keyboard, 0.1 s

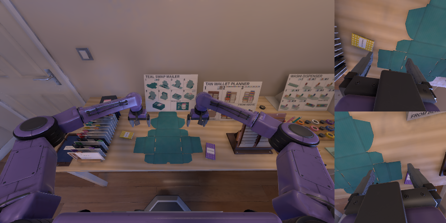R 185 590 424, 0 100 0, 100 0 1, 94. L -169 591 421, 0 100 0, 100 0 1, 94. Base. Head 0 48. Camera 713, 0 74 67, 100 0 0

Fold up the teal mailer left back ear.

R> a3 f3 s2 L> d1 f6
